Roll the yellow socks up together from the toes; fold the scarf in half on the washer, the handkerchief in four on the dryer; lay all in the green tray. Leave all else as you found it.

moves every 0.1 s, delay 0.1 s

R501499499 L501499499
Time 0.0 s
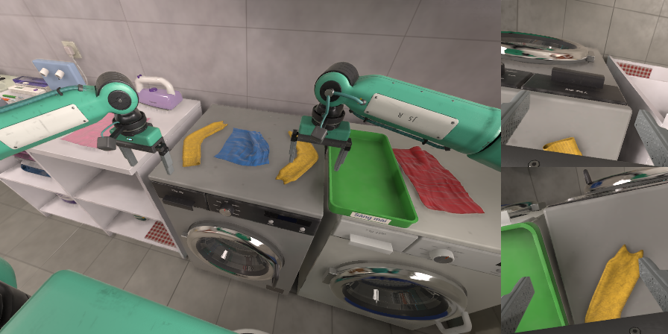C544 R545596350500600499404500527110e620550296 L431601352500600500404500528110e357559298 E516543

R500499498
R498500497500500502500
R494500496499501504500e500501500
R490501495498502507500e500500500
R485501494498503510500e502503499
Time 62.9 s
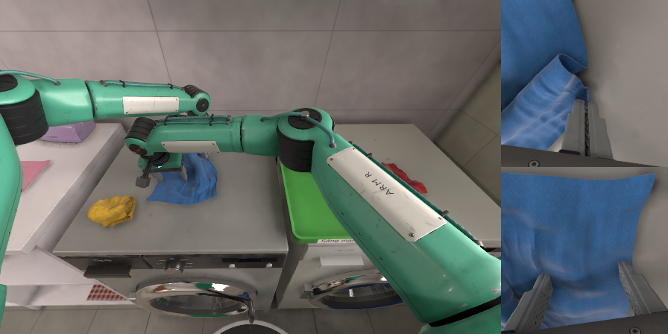C545 R437627359498597524400500492070e527559325 L461625387499600500551500586001e403541323 E500545

L521502506500514499500
L522503507500514500500
L522504507500514500500
L518503506501512500500e520505507
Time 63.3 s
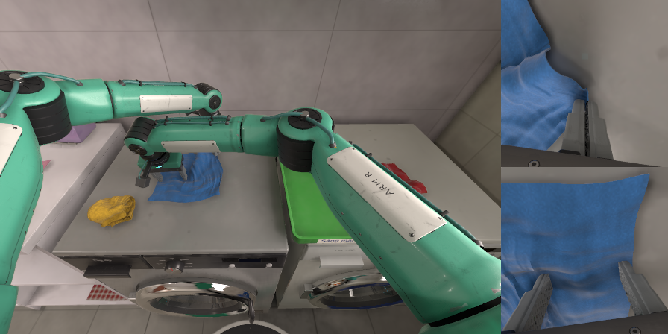C545 R437627359498597524400500492070e528559325 L471626391500600500568500573001e411545326 E500545

L513502504501509500500
L510501504500505500519
L509503506500502500500
L510503507500501500528
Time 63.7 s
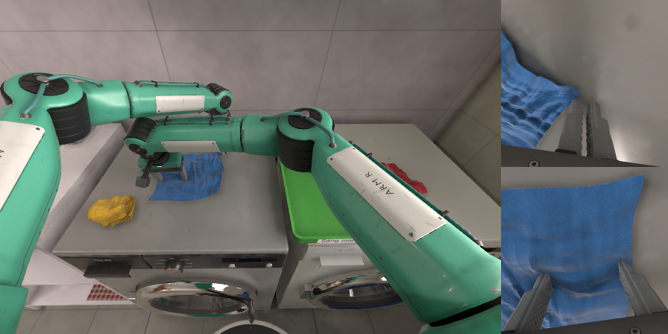C545 R437627359498597524400500492069e528559325 L476628393500600500576501565020e417546328 E500545

L510501507
L511501507500500499523
L511503506e517504504
R500504499 L509502503e516499503
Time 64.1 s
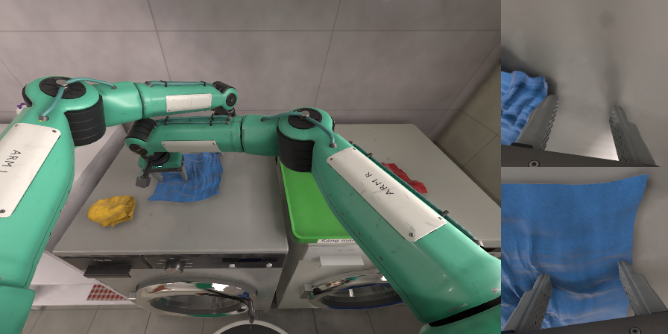C545 R437628360498597523400500493070e528559325 L480627398500600500576499565064e423547330 E500545

R500497499 L507494500e511493501
R502487498500500499490 L500482498501501501484e503484498
R503474495499501499490 L494471496501503500500e501474497
R507469490498501499468 L487470493500507500467e494473494
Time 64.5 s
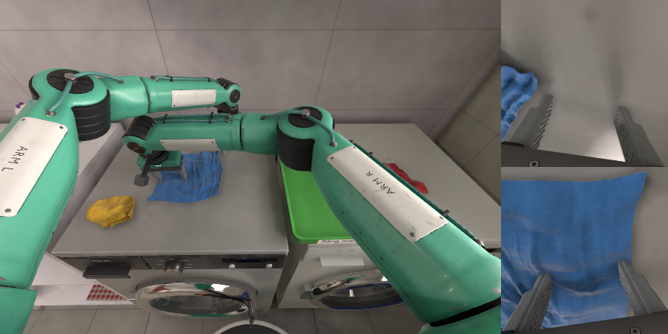C545 R438624358499597523400500493059e528556324 L481623397500600500577500564050e424539327 E500545

R512474484496501500500 L477475491499514500500e482483493
R516481480495501500500 L466483489498521500500e471492492
R519489477493501500500 L460490488498525500500e465497490
R519493475493502500500 L457495487498526499500e464500489
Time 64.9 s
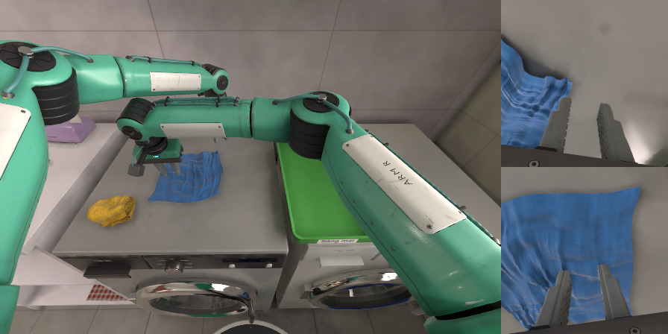C545 R443614352499599517400500494028e536551327 L469614393500600498591501542028e412532323 E500545

R520497474493502500500 L459497486498525499500e466501488
R517499477494501500500 L466499488498521500500
R513500484495501500500 L476500491499515500500
R508501491 L486501495499509500500
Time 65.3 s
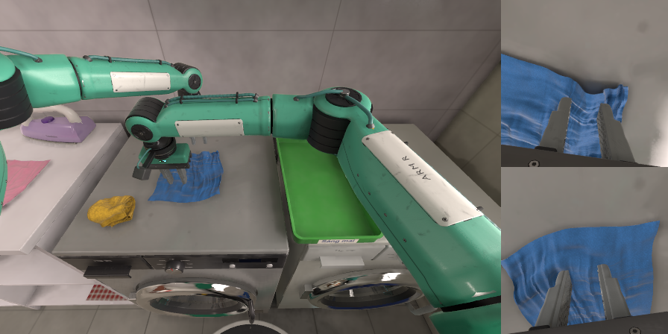C545 R450613342499600508400500496028e544552329 L453613388500600495600500509028e398533318 E500545

L495500498
hold
L501499498500500500500
R501499498
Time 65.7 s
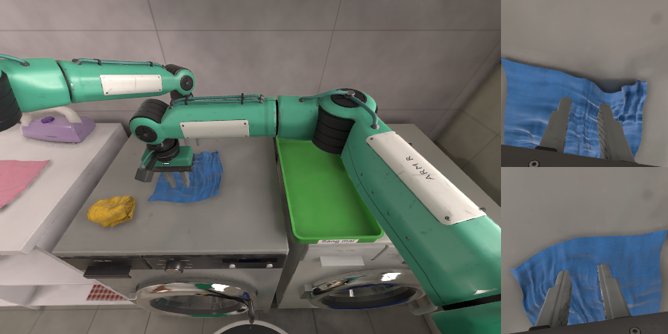C545 R452613341500600506400500497028e545552329 L450613387500600495600500503028e397533318 E500545

R501502498 L500502499
R501509498499499500500 L499509498
R502518497 L498517497500499500500
R502525495500499500500 L497524496e500511503
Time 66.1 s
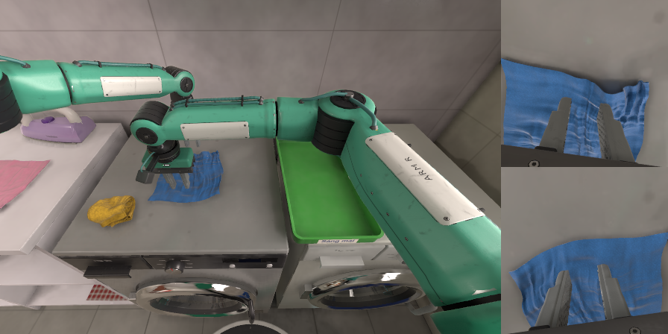C545 R452616340500600505400500496028e545555329 L449616387500600495600500504028e396535318 E500545

R502526496 L498525496501499500500e501510503
R501522497500499500500 L500522497
R501516498 L500516498
R501511499 L500511499
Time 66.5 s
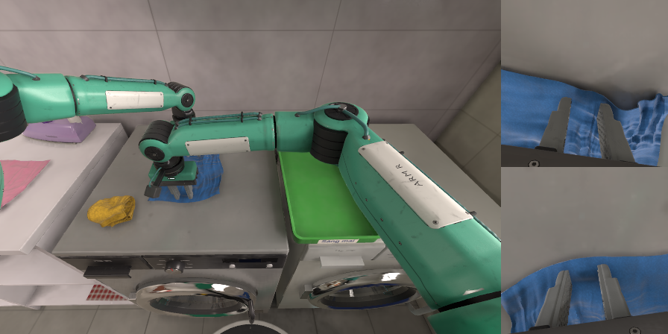C545 R452627339500600505400500495028e544561329 L449627386501600495600500505028e396539319 E500545

R501506499500500500490 L501506499500500500490
L501504499
R501506500500500500491 L501504500499500500490
L500504500499500500491
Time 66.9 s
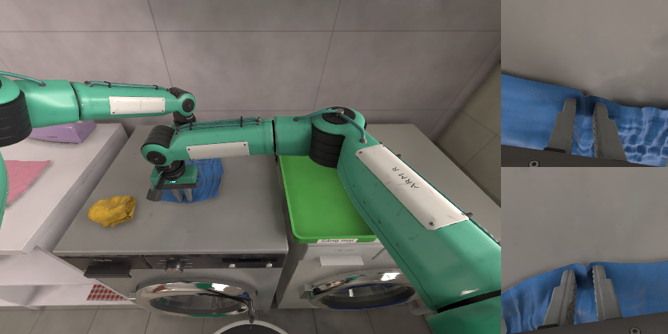C545 R452628339500600505400500495009e544561330 L448629386500600495600500505017e396540320 E500545

R501506500500500500495 L500504499500500500491
hold
L501504499499500500495
hold
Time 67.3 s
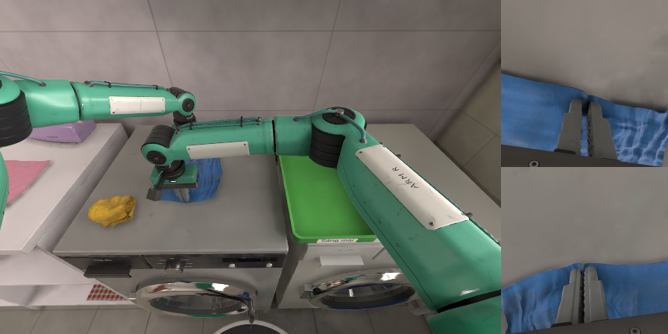C545 R451628339499600505400499495002e544561330 L448628387500600496600500505002e396540320 E500545

R502507500 L501505499
hold
hold
R506501500500500499500 L505499499
R512493500500500498500e507491502 L511492499500500499500
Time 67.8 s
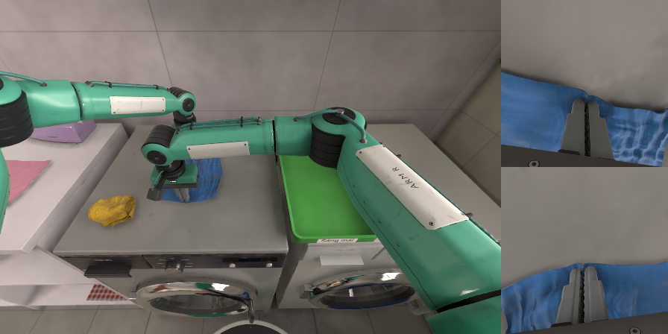C545 R452628339500600504400500494002e545561330 L449628387501600495600500505002e397540320 E500545

R520481500501500498500 L520480499500500498500e509490502
R526469499501500498500 L526469498500500498500
R531466499500500497500 L531465498500500498500
R533469500500500497500 L533469499500500497500
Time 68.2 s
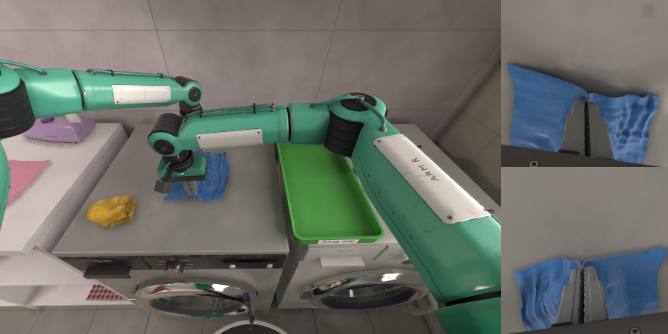C545 R463617339503600505400504494002e553553331 L459617386504600495600497505002e401535320 E500545

R536471502500500496500 L536471501500500496500e519492505
R538472502500501495500 L538473501500500495500e521493506
R538473500500501495500 L539473500500500495500e522494506
R537474500500500495500 L537474499501500496500e521494505
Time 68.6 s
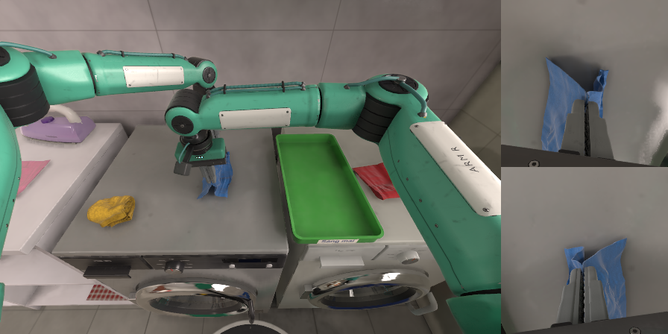C545 R479605340510599505401510495002e566544330 L475605387511599495599490505002e409531322 E500545

R529480500 L528480499501500497500e517496504
R518487500500500497500 L518488499500500497500
R504498500500500496500 L504498500500500496500
R491508499500500495500 L491508499500500495500
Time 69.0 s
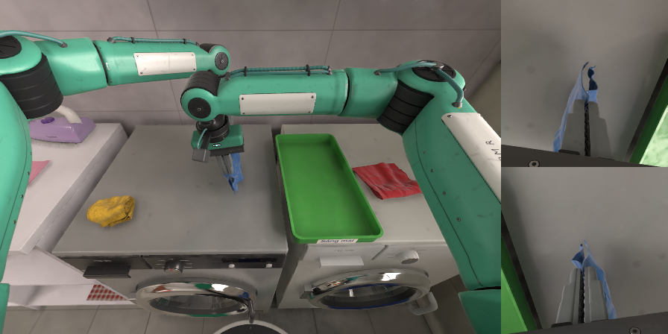C545 R487599341515599506401515495002e571541330 L483600387515599496599485505002e412530323 E500545

R480518498501500492500 L480517499500500492500
R474523498501500489500 L474523499501500488500
R472526497501500486500 L471525498501500486500e461526490
R472526497501500484500 L471525498501500484500
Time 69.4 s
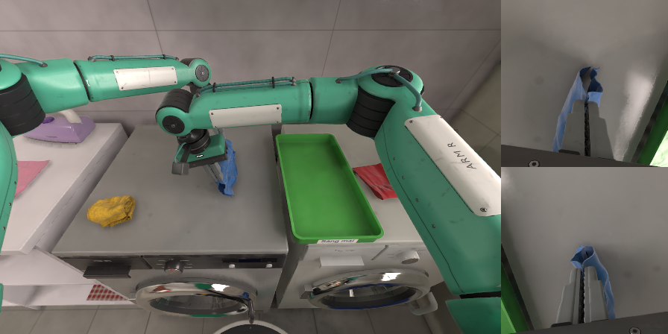C545 R477609340531595506405531495002e552544329 L473609387531595496595469505002e398539319 E500545

R474525497501500485500 L474524498501500484500
R476524498501500486500 L476524498501500486500
R480522498501500487500 L480522499501500487500
R483520498501500489500 L483520499501500489500e483526490
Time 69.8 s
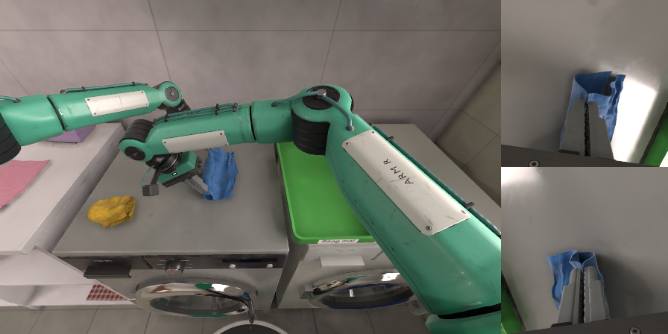C545 R466620339551586507415552495002e528551324 L463621386551586498586449504002e383553313 E500545

R487515498501499493500e473530489 L487515498500500492500e489518493
R493509499501499497509e489539495 L492509498500500495510e497508498
R498504499500500501500 L496503499500500501509e500503500
R499500499500500505518 L499499499500500506516
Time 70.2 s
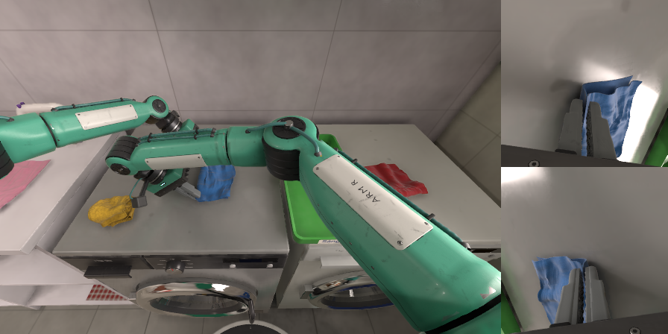C545 R462625339556582507418557495011e522563321 L458625386557582498582443504011e380557310 E500545

R498496499500500508500e508492504 L499497499500500508500
R498496499500500509500e509489505 L498496499500500509505
R497499499500500508500 L497498498500500509500
R495501499500500509505 L495501498499500509503
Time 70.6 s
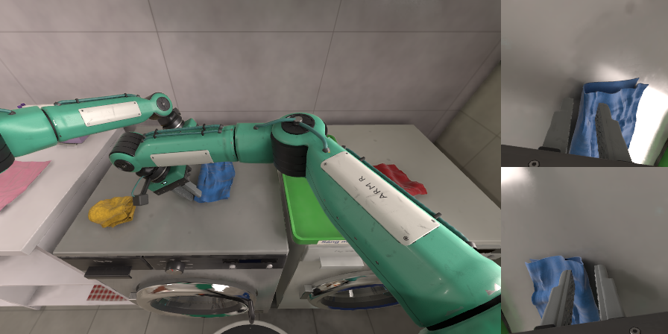C545 R460624339546588507412547495022e526561324 L456625386546589498589454504024e382552312 E500545

R490499499499500514500 L491499500499500513500
R488500498499500519504 L488500498499500519504
R490495497499500521500 L490494499499500522500e523476511
R494488496499500522503 L493487501499500522503e528473512
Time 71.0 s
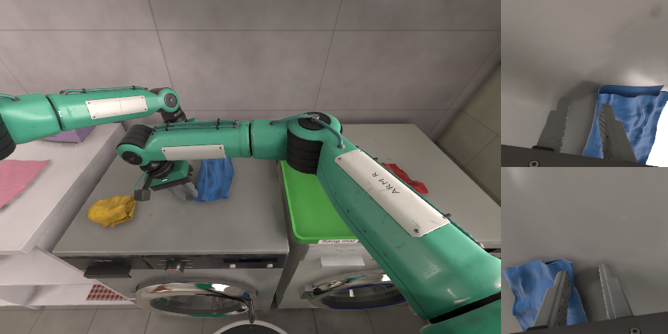C545 R455624339522597506403522495031e536563327 L452625386522597496597478505031e389544315 E500545

R501478494499500519500 L500477504500500519500e530476512
R508469492500500514500 L508469506500500514500e530479511
R515465490500500507500 L515465508500500508500e528483509
R519465489 L518465510e526487508
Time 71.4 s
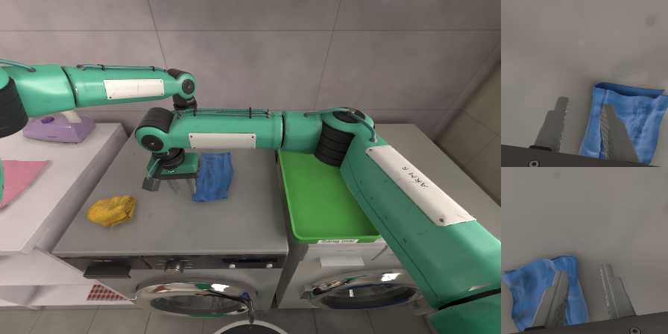C545 R458612336500600505400501495034e550560330 L454612389501600496600499505034e400534319 E500545

R517472490499500501500 L516472508
R512482493500500501503 L511481505
R506492497 L506491502
R502497499
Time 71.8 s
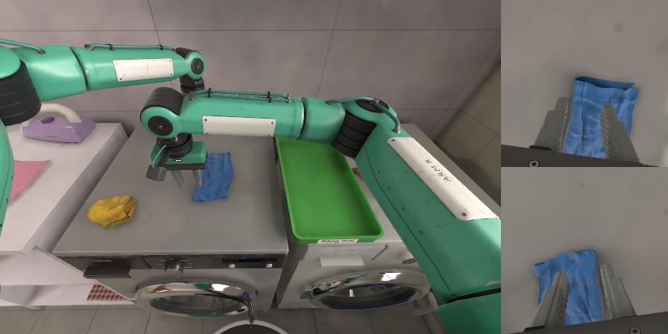C545 R463603333499600505400499495037e556556331 L459604393501600495600500505034e405531321 E500545

hold
hold
hold
hold
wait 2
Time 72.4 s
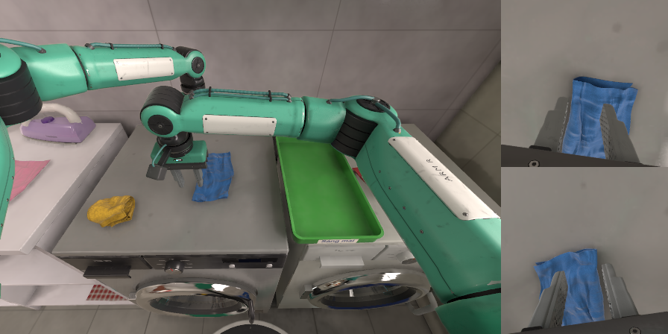C545 R463603333499600505400500495037e556556331 L459604392501600495600500505034e405531321 E500545

hold
L500499498
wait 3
R506499502500496500507 L498499497499496500510
R511499505501491500509 L495499495499491500512
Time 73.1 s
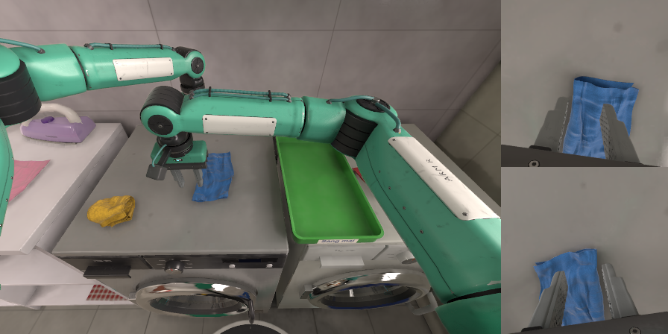C545 R463603333499600505400500494037e557556331 L458604392501600495600500506034e405531320 E500545

R518500509502484500500e520498501 L491499491498484500500
R524501512502478500500 L488498486497478500500
R527501516502474501500 L487499483497474499500e485495492
R526501518502472501500 L489500482498473499500e483494490
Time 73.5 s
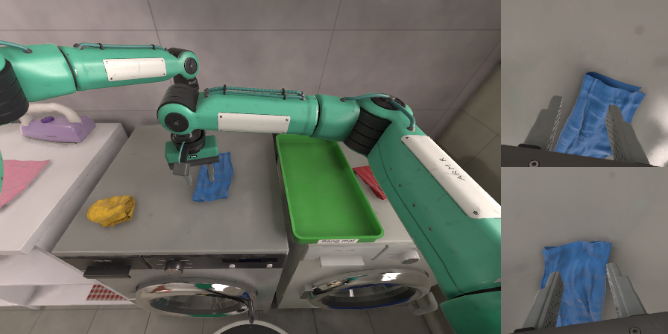C545 R471604338497600507406500467046e568556331 L453604388503600492594500533046e398529317 E500545

R523501520502472501500 L492501481498473499500e483496490
R519502521502473502500 L494502480497472498500e484497490
R516504521502473502500 L497503479497472498500e486496490
R513505521502472502500 L501504479498473498500e487497491
